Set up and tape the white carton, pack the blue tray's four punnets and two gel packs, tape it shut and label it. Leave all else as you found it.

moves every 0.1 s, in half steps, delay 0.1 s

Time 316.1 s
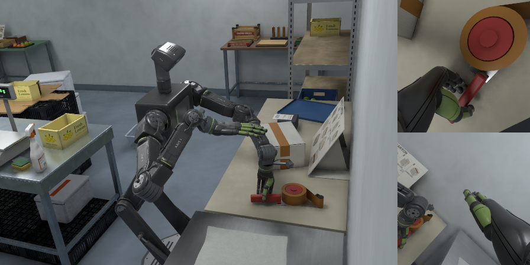C525 R521672578542591499590458496029t555604574i527643597m504653602r483645597l460623585e432685541 L546753606471584455468447422033t516478624i521429626m504430626r487422623l471421610e532684679

Lt500495500i500495501m500502499r501508499l501507500
L500502504t500496499i500503499m500503499r500511499l500507500
Lt500493498i500507498m500503499r500508500l500508500
Lt500494498
Lt500497499i500504499m500501500r500501500l500502500
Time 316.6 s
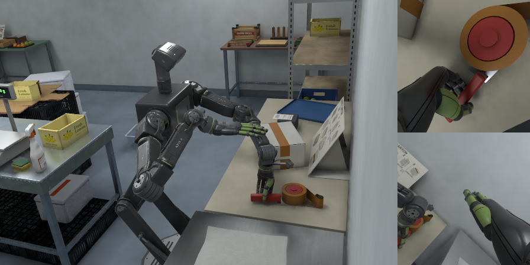C525 R521672578542591499590458496029t555604574i527643597m504653602r483645597l460623585e432685541 L547753606471584455468447421026t516474624i521431626m504433625r487437622l472434610e532684680

Lt500499500i500501500m500499500r500498500l500498500
L500494502t500502500i500498500m500498500r500496500l500495500
L500490502t500504500i500495500m500495500r500494500l500493500
L500484504t500506500i500494500m500494500r500493500l500493500
L498470504t500516500i500483499m500484500r500485500l500485500
L498456504t500513500i500487499l501487500
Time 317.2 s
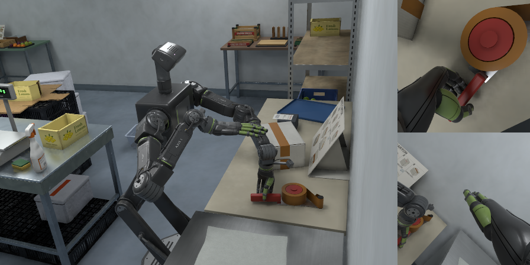C525 R521672578542591499591458496029t555604574i527643597m504653602r483645597l460623585e432685541 L547752606471584455468447422035t515478624i521427626m504429625r487432622l472428610e532683680

L498440502i500492499r500487500
L500426502l501495499e512460503
L500410502i500501500e512452503
L500404504e510450501
L498436504
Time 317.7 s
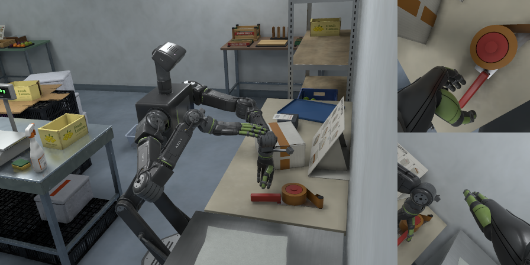C525 R521672578542591499591458496029t555604574i527643597m504653602r483645597l460623585e432685541 L547735606471584454468447422060t515491624i521415625m504416625r487415622l473414609e536674682

L498478504
hold
hold
hold
L498498502
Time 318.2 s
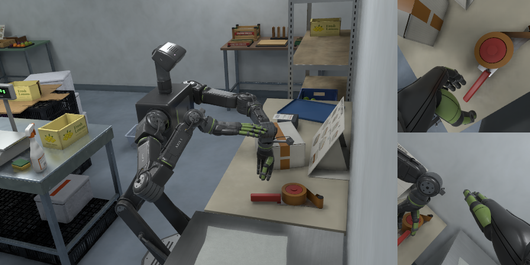C525 R521672578542591499591458496029t555604574i527643597m504653602r483645597l460623585e432685541 L547727606471584455468447422060t515491624i521415625m504416625r487415622l473413609e537670682

L496498501
hold
L498498502
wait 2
Rt501500500
Rt511492504i499496505m500498502r500499500
Rt523467520i497489512m500488511r501495505l500499501
Rt513438538i495473522m500471519r502486513l503495506
